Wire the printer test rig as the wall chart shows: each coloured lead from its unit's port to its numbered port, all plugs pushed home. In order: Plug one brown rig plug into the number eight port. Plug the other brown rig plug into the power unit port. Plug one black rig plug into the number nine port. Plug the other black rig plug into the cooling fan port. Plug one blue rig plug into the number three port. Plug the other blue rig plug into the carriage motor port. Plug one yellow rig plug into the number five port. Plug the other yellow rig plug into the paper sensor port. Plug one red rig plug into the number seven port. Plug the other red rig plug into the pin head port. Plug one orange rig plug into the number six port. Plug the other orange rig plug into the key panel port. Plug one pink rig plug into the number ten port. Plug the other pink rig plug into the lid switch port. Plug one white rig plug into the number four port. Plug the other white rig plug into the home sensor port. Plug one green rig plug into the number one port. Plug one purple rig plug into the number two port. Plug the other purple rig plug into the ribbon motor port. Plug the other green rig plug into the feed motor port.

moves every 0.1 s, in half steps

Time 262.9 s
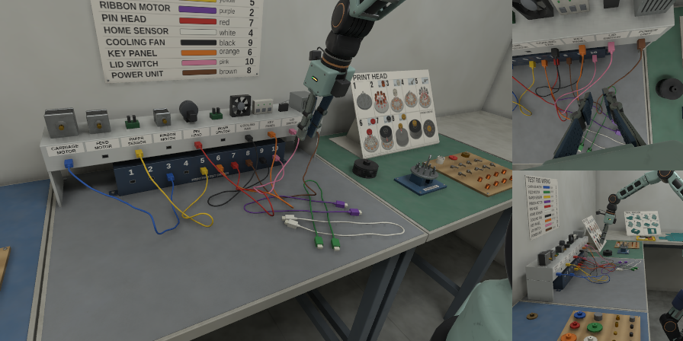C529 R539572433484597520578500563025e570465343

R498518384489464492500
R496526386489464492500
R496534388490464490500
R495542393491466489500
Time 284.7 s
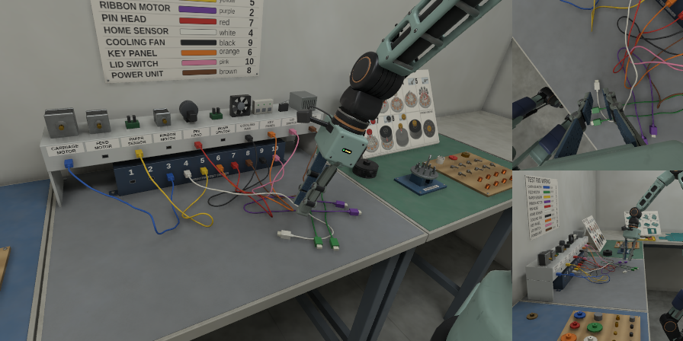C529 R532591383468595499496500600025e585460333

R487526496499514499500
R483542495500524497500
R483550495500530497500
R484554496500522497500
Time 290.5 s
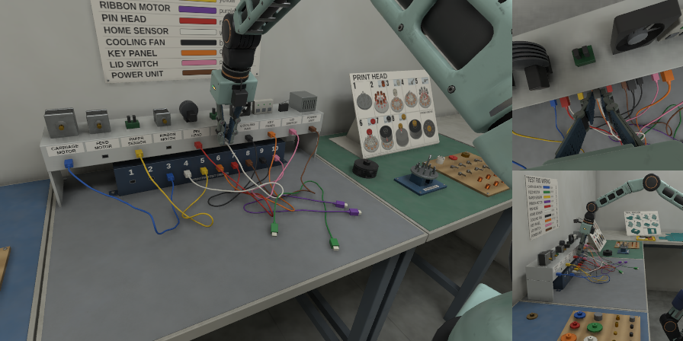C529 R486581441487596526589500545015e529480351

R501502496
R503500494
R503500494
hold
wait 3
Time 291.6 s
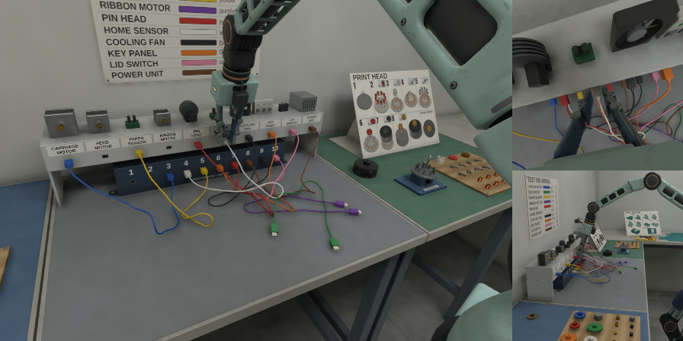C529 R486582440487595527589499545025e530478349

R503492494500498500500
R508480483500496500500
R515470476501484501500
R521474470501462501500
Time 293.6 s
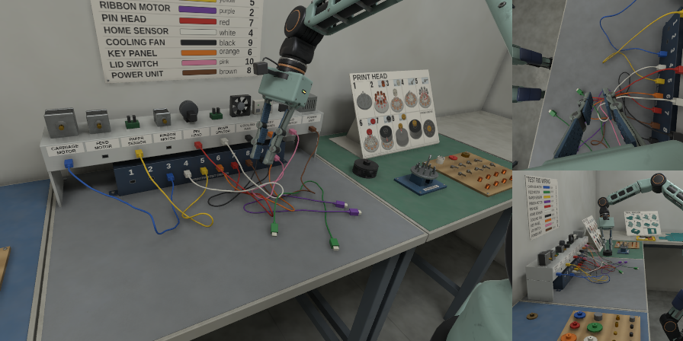C529 R511575405477592468419500558025e569480356

R525526460497436500500e496524516
R525534460497436500500e496522513
R523540464497446500500e496518510
R521546470499462499500
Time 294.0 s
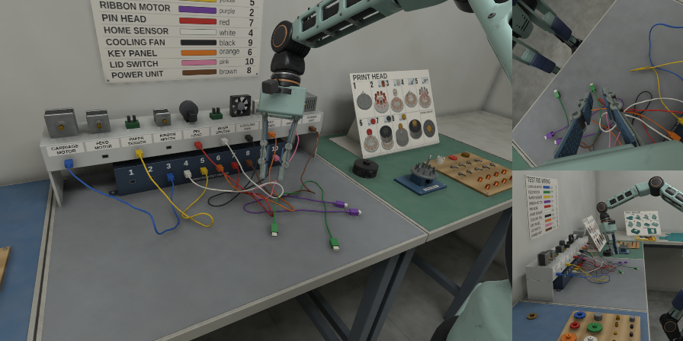C529 R516582396493591459401500516025e568485359

R517548477499478499500
R510542487500490500500
R504528496
hold
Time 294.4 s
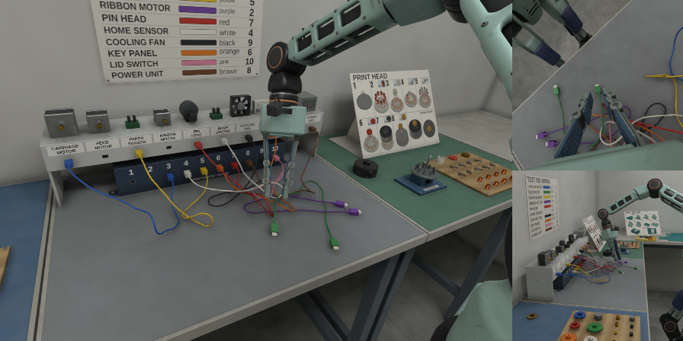C529 R518591393498591458400500505025e568487361

hold
hold
hold
hold
R498510493508500500500
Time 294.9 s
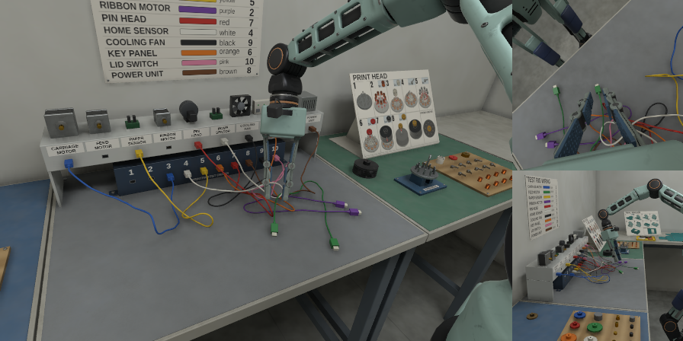C529 R518591393498591458400500505025e568487361

R500524486517498500500
R501534482528494499500
R500542480535494501500
R498546482527496501500
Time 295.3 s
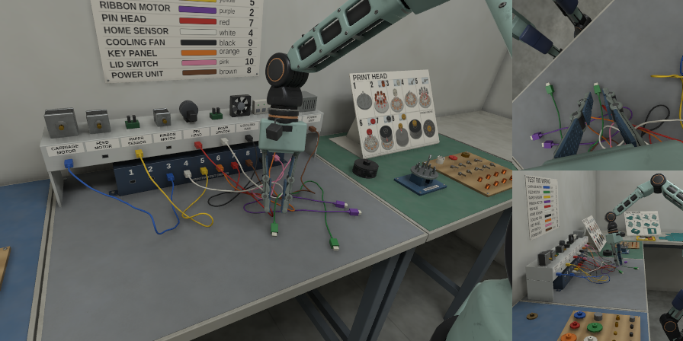C529 R518599389499597477400500502025e569479355

R501548487511498500500
R501544496
R501530499
R500512500
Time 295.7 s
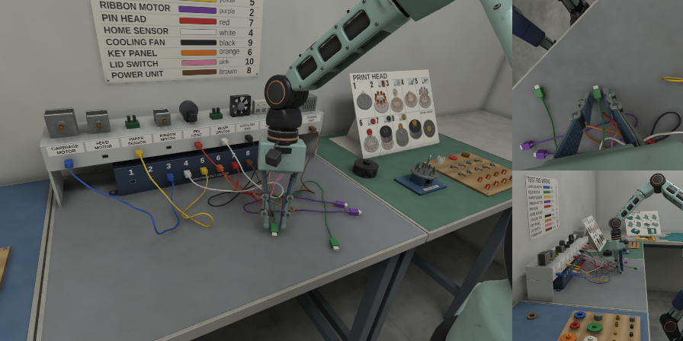C529 R518608387500598482400500501025e568480356

hold
R500500500
hold
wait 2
R500500500500500500475
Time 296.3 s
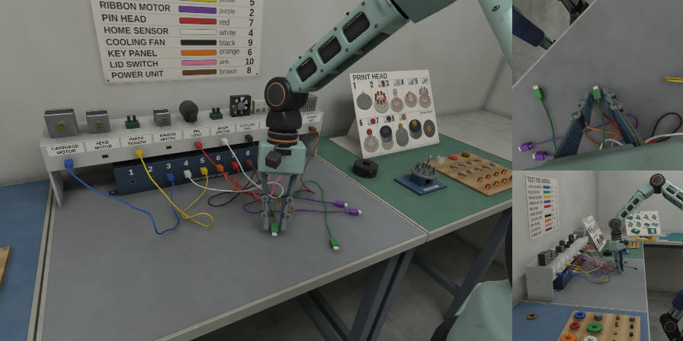C529 R518608387499598482400500501025e568481357

hold
hold
hold
hold
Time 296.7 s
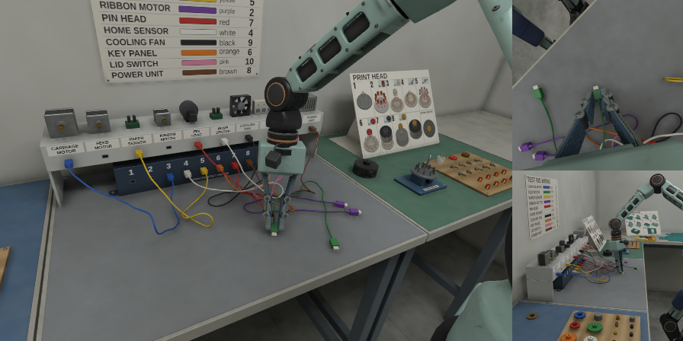C529 R518608387499598482400500501015e568480357

hold
R500490500
R499472501
R496452502497512500500
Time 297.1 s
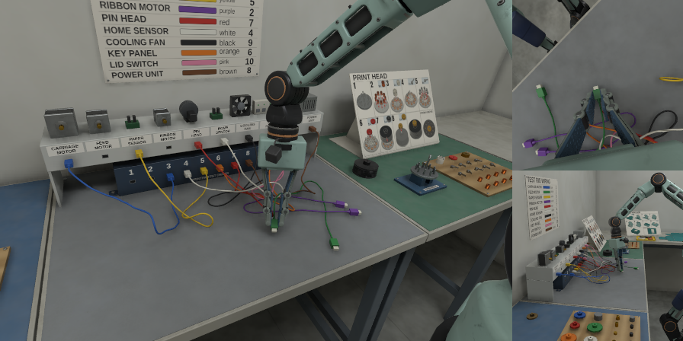C529 R518604387499598482400500502015e568479355

R489438503494532500500
R479430505493548502500
R468432505492556503500
R458440507490560504500
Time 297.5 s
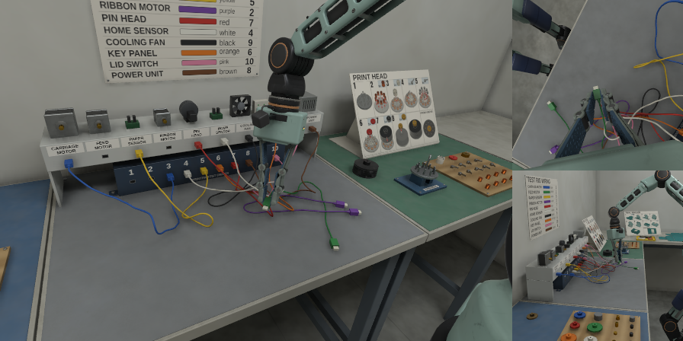C529 R513589388490597478408499539015e568472350

R449448510490560504500
R444454510490560504500
R438458510492560506500
R432462510495560509500
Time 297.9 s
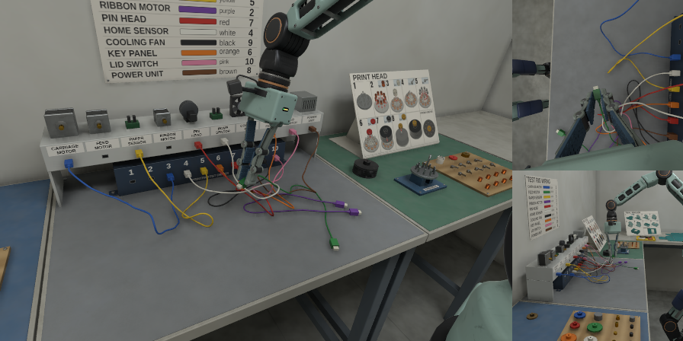C529 R500579391477595480435500576015e565468348

R428466511495560509500
R428470511495560509500
R424474513496560510500
R421478510499560510500
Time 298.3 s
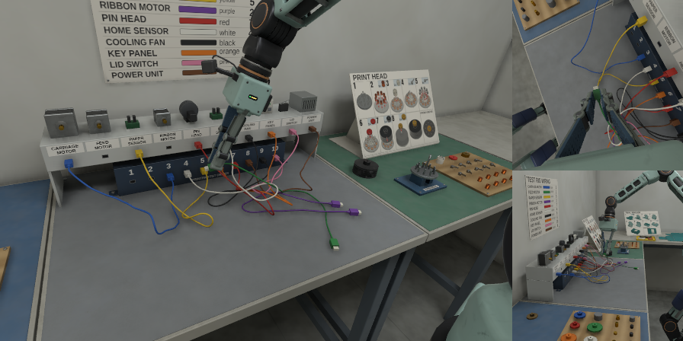C529 R483573393464593490475500597015e560464344

R421482510499560510500
R417482512499560510500
R418486513502560510500
R418492513503560508500
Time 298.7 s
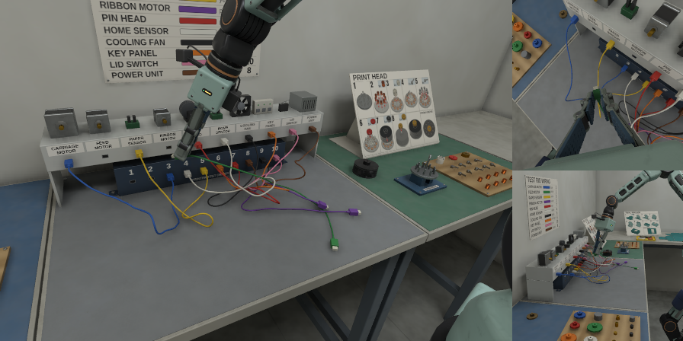C529 R466570396457590509521500598015e550460338

R415494513503560508500
R417498514503560508500
R422502514504558507500
R425506514507558507500e394510446
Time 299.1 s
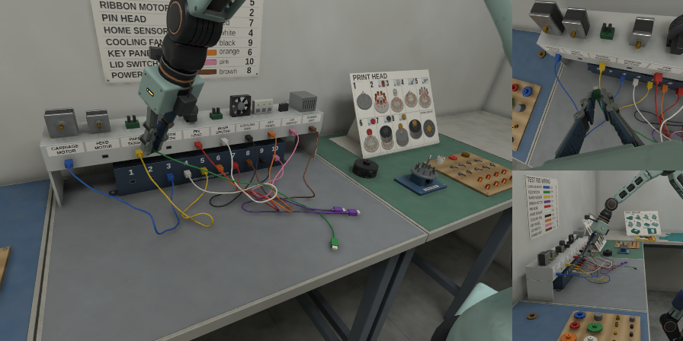C529 R448570400461587529561501579015e530459330

R427512516509560505500e390522444
R430524518507556504500e381540444
R434544523507552504500e377562449
R451566522509538503500
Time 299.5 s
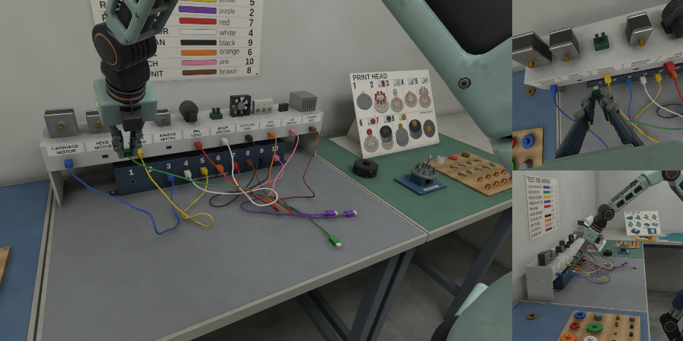C529 R433577404473584547587501549015e505468319

R476588519
R500598517503504500500
R514590517
R516570512
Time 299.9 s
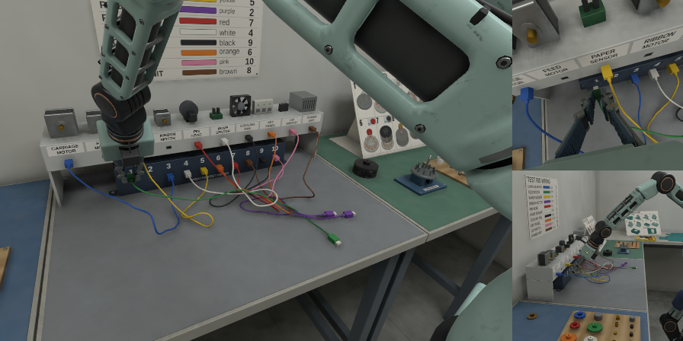C529 R433596408475583550590500545015e494481320

R510548507
R504530504
hold
hold
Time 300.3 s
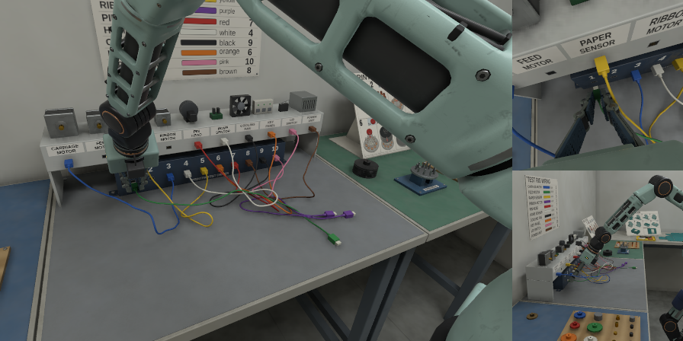C529 R433602408476583550589500545015e492485322

hold
R500500500
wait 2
R497502506
R493502510
R492502511
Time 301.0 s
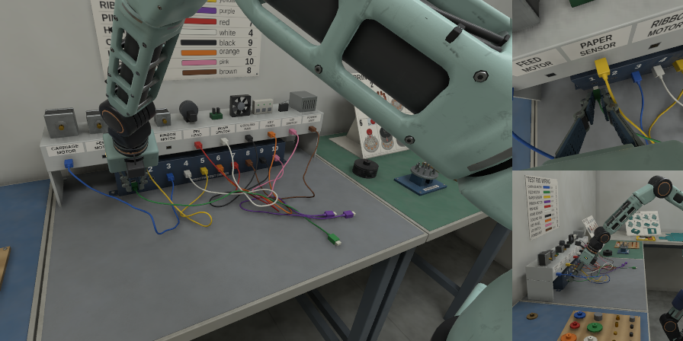C529 R433602410476583549590500545015e492486323

R493504510
R496504507
R496502507
R496500507
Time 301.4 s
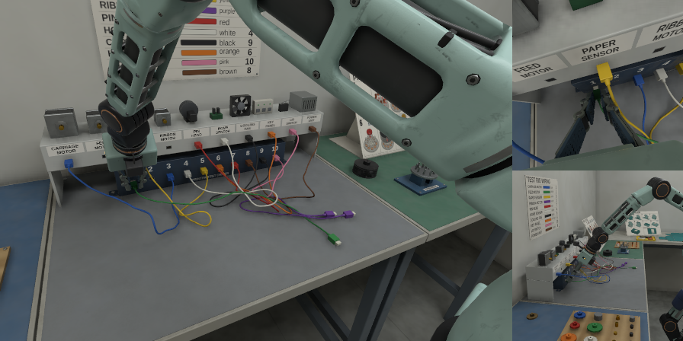C529 R432603411476583549590500545015e492488324

R496502507
hold
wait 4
R496502510
R493502516
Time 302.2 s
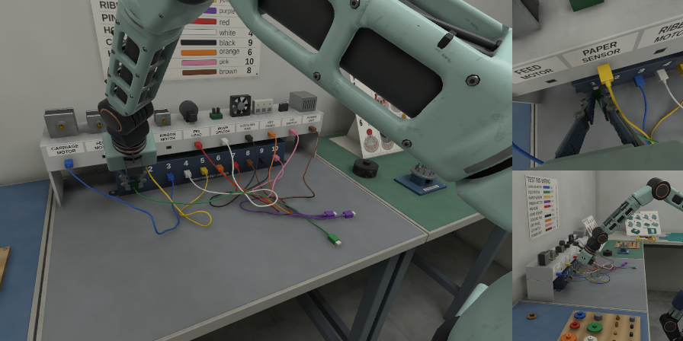C529 R432603412476584549589500545015e492488325

R491502521
R489504526
R489504523501500501500
R492504517
